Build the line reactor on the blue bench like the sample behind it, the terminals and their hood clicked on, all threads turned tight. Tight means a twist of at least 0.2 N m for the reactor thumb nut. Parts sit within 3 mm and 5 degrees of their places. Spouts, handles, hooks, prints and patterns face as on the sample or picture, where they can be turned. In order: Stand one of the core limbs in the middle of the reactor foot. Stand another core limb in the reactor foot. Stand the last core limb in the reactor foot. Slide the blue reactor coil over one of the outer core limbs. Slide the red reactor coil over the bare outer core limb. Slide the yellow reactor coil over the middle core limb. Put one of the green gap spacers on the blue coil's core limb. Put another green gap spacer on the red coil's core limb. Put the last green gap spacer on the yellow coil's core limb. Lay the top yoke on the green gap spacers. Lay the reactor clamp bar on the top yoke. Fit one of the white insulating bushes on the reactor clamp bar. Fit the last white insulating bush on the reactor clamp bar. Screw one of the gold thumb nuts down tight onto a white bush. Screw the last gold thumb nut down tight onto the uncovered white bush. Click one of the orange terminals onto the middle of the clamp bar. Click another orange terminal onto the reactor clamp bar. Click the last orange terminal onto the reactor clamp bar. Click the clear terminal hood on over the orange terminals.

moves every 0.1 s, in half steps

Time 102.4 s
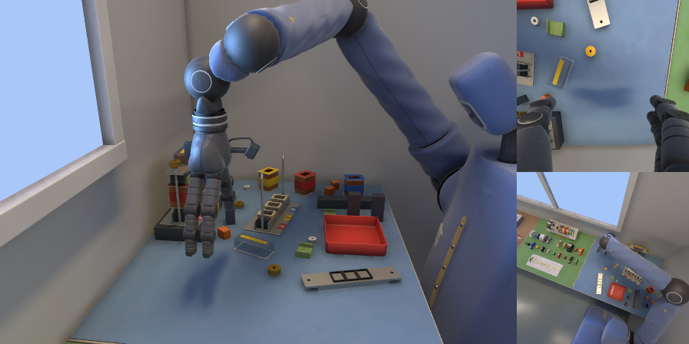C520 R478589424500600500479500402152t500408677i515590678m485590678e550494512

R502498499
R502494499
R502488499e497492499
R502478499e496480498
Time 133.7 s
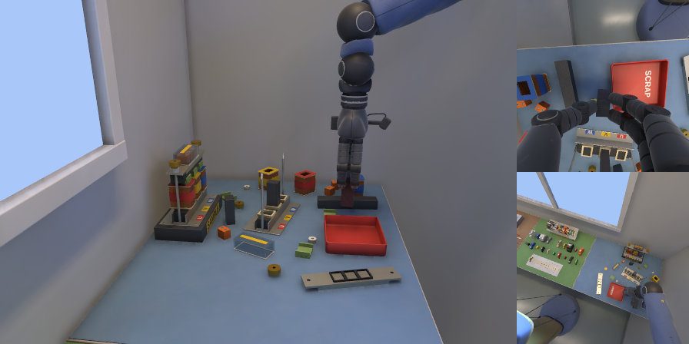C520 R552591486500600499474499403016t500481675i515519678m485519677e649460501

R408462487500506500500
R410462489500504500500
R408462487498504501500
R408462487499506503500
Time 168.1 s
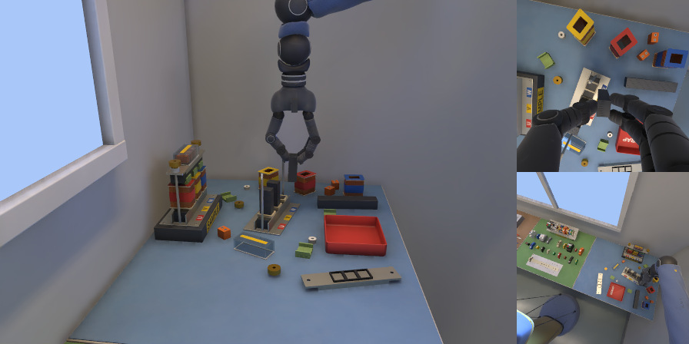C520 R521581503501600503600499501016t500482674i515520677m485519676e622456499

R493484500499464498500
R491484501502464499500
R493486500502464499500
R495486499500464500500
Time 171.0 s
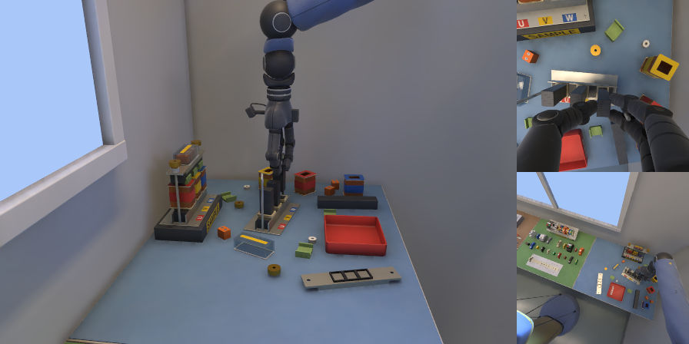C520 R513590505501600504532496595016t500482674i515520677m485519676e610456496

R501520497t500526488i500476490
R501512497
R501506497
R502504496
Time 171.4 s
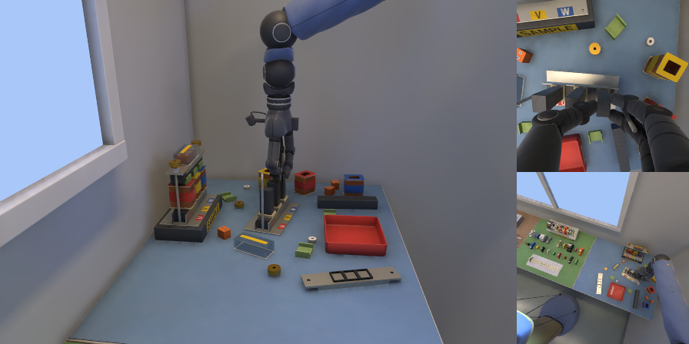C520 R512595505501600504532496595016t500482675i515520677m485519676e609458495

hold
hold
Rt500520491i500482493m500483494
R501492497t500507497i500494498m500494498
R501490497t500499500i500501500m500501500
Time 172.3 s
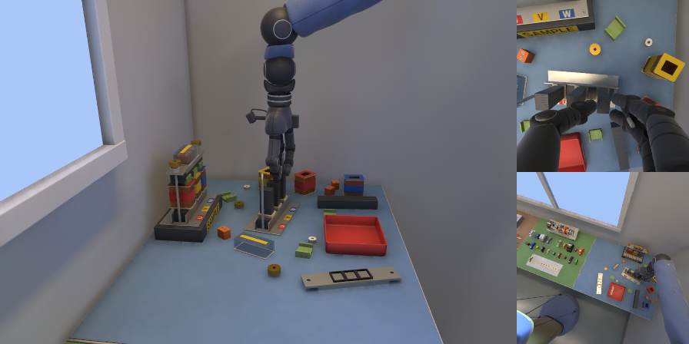C520 R512592505500600504532496595023t500478675i515524677m485523677e610457496

R503436498t500478501i500520501m500521501
R516424504499508498500t500480501e519476505
R531424509499520498500e530478508
R544454516500528500500i500505500e544492511
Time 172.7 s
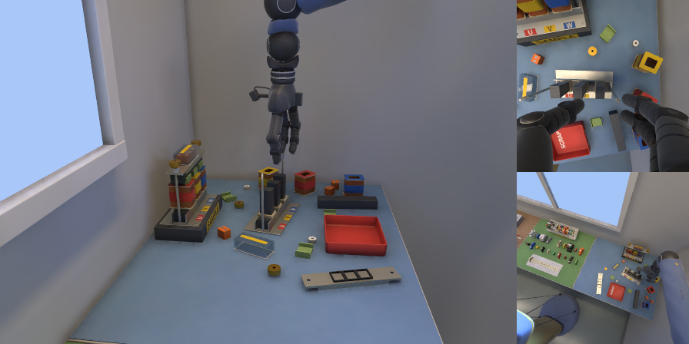C520 R515577507501600504538496592064t500456676i515542678m485542678e617452497

R553490519498534501500t500498500m500502500
R556512520498538501500
R554518521500538500500
R554520521500536500500
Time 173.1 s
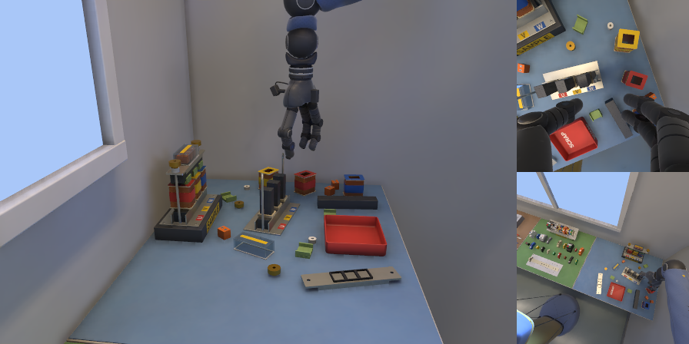C520 R527578511501600503562497578067t500454676i515544678m485544678e628453500

R556520520498536501500
R558520519498538501500
R558520519498538501500
R556518520498536501500
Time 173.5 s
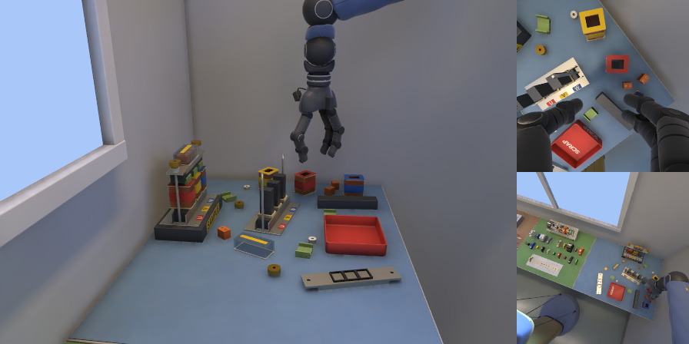C520 R539583516501600502582498557068t500454676i515544678m485544678e639457501

R556520520500536500500
R554520521500538500500
R554520521498538501500
R556520520498536501500
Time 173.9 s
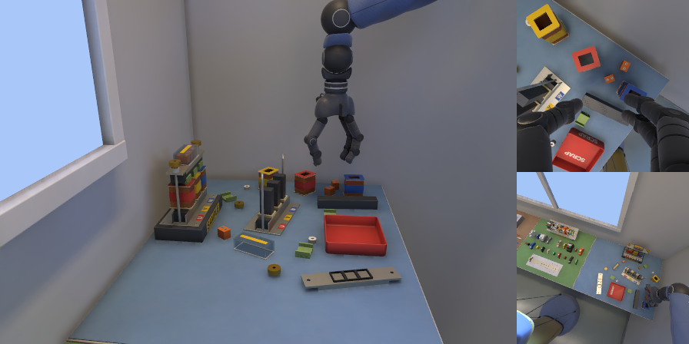C520 R550588521501600501594499535068t500454676i515544678m485544678e649459501

R556518520500536500500
R556520520500536500500
R552524518500536500500
R543528514500528500500
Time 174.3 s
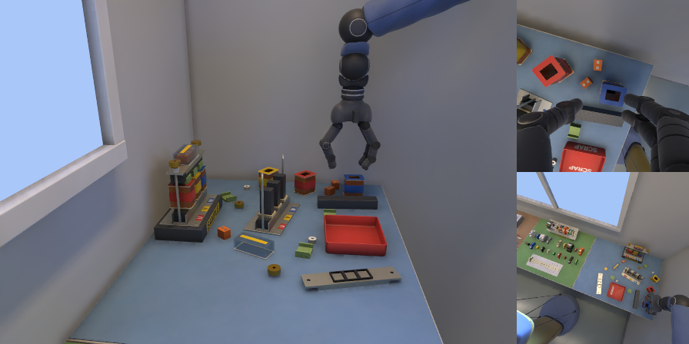C520 R564594526501600500600499504068t500454676i515544678m485544678e658461501

R531532509500520500500
R516520504
R506504499500502500500
hold
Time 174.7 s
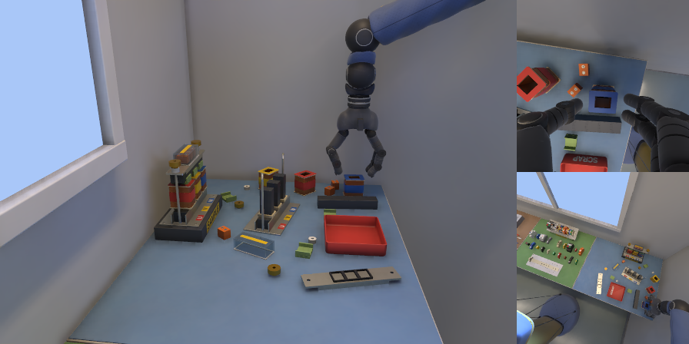C520 R568599528501600500600499495068t500454676i515544678m485544678e660462501

hold
hold
hold
R501506497
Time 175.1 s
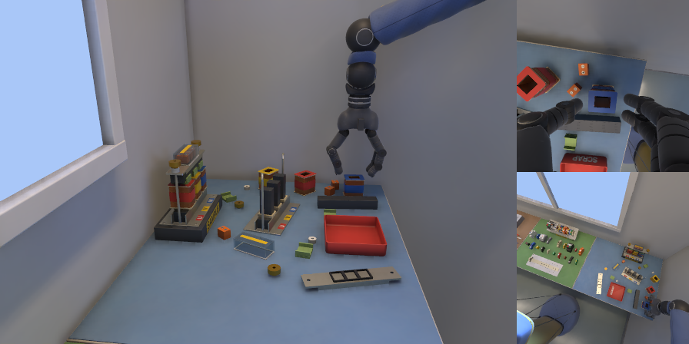C520 R568599528501600500600499495068t500454676i515544678m485544678e660462501

R501518497
R502524496e478502502
R501524497e481498500
R501520497
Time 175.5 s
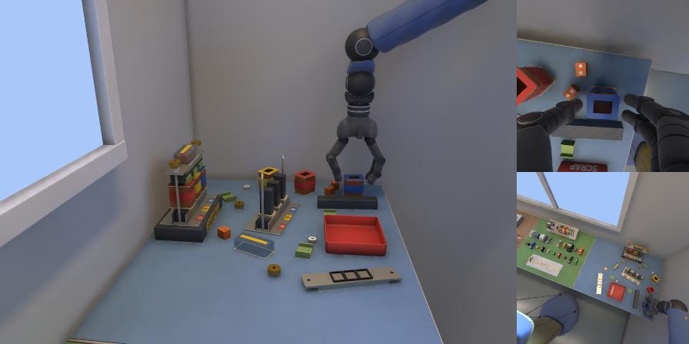C520 R568605528501600500600499495068t500454676i515544678m485544678e657462501

R501516497501500502500
R502510496
R502506496
hold
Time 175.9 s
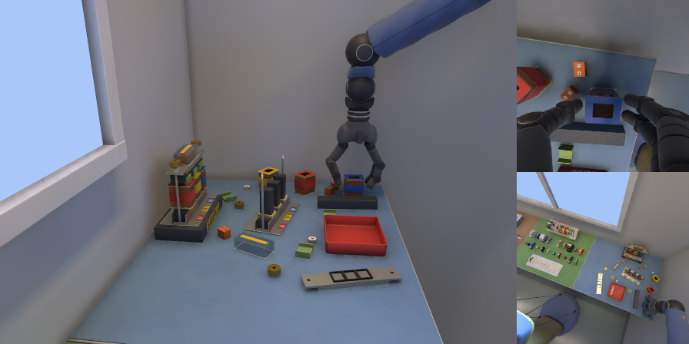C520 R568608527501600500600500495068t500454676i515544678m485544678e656462501

R502498499
hold
hold
Rt500504500i500496500m500496500
Rt500511500i500489500m500489500
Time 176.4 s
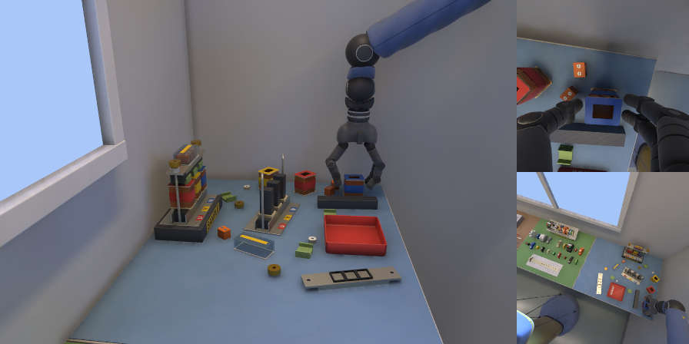C520 R568608528500600500600500495067t500454676i515544678m485544678e656462501

Rt500508499i500494499m500494499
Rt500502500i500498500m500498500
Rt500502500i500498500m500498500
Rt500515497i500488498m500488498
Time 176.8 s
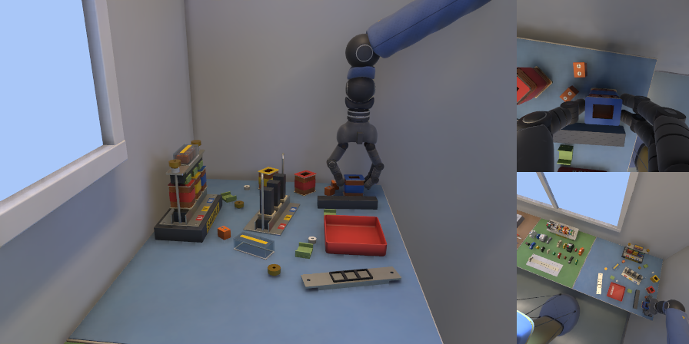C520 R568608528500600500600500495052t500462676i515537678m485537678e656462501

Rt500528492i500478495m500478495
Rt500533487i500474492m500474492
Rt500530489i500476493m500477493
Rt500529490i500477494m500477494
Rt500526492i500478495m500479495
Rt500525492i500480495m500480495
Rt500524492m500481495
R502492496t500522493i500482495
R502470496m500482496
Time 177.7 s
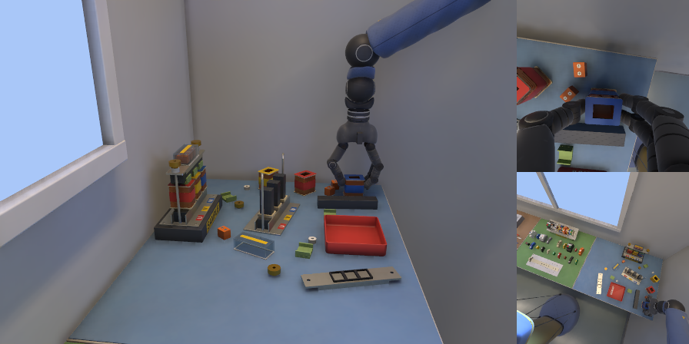C520 R568608528501600500600499495048t500465676i515535678m485535678e656462501

R500442496t500522494i500482496
R489418493500502500500
R473404486500504500500
R452410477500508500500t500521494i500483496m500483496
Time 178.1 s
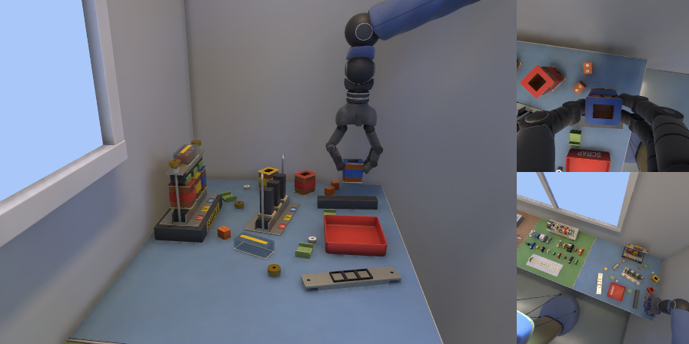C520 R566596527500600500600500494048t500465676i515535678m485535678e661460501

R433424470500510500500t500520494m500484496
R425432468501510497500i500484496
R425432468501512497500t500519494m500485496e433480500
R427432467500512500500t500519495e436478498
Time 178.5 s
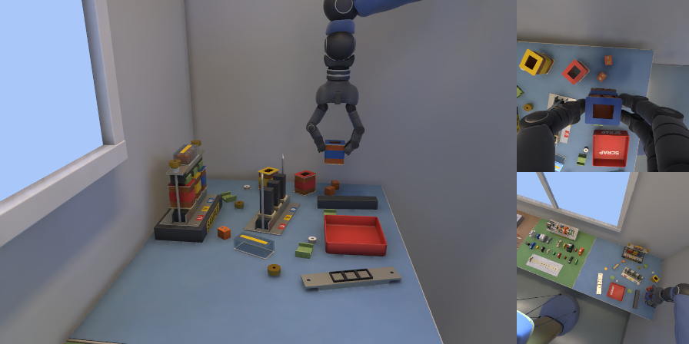C520 R549579521501600501599499485048t500465676i515535678m485535678e650457501

R428430466500510500500i500485496e436480498
R431432466502510499500e432482496
R430434467502512499500e429480493
R424440466500512500500e422480490
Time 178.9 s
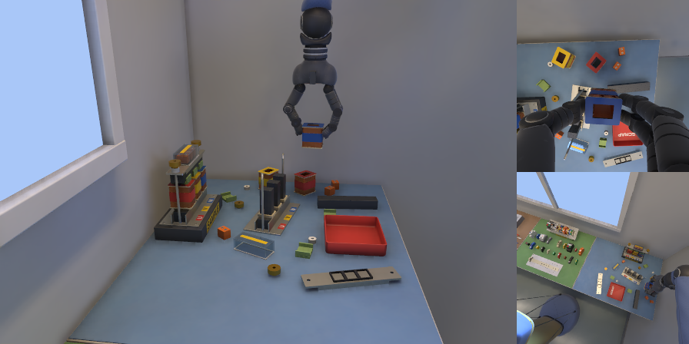C520 R533565514501600501597499476048t500464676i515535678m485535678e637453501

R420454464500512500500e417466486
R423494464503510501500e411478483
R432532471503510501500e418502483
R457566479500508500500e436520487
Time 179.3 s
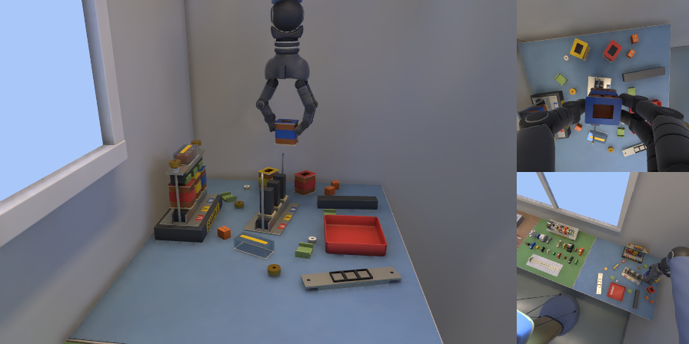C520 R516564507501600502595499468048t500464676i515535678m485535678e619448498

R479582489e457528491
R497572495e473530493
R503552498e484526496
R504524495
